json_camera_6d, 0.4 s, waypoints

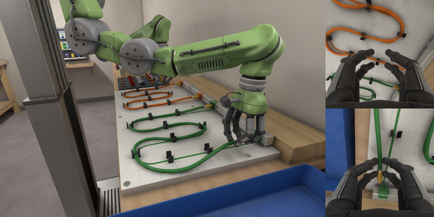R 220 88 501, -4 93 37, -42 -35 84, 7, tips 18 -10 147, 18 13 147, -18 13 147, -18 -13 146. L -1 -144 891, 3 91 40, 86 -23 46, 24, tips 19 20 147, 18 -20 146, -18 -20 147, -18 20 147. Base. Camera 299, -3 -92 -40
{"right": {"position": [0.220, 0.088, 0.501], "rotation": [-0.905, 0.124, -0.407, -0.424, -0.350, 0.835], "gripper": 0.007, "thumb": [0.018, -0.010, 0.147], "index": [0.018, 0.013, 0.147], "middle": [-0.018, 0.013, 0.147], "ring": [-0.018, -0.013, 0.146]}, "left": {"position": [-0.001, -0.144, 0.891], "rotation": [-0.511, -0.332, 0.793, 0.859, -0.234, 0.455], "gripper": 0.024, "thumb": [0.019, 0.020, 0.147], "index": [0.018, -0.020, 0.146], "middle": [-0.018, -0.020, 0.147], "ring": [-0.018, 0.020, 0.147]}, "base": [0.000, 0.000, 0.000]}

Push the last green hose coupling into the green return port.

{"right": {"position": [0.200, 0.033, 0.527], "rotation": [-0.919, -0.001, -0.393, -0.366, -0.362, 0.857], "gripper": 0.000, "thumb": [0.018, 0.008, 0.138], "index": [0.018, -0.014, 0.134], "middle": [-0.018, -0.013, 0.134], "ring": [-0.018, 0.011, 0.134]}, "left": {"position": [-0.001, -0.144, 0.891], "rotation": [-0.511, -0.329, 0.794, 0.859, -0.235, 0.455], "gripper": 0.024, "thumb": [0.018, 0.021, 0.147], "index": [0.018, -0.020, 0.147], "middle": [-0.018, -0.020, 0.147], "ring": [-0.018, 0.020, 0.147]}, "base": [0.000, 0.000, 0.000]}
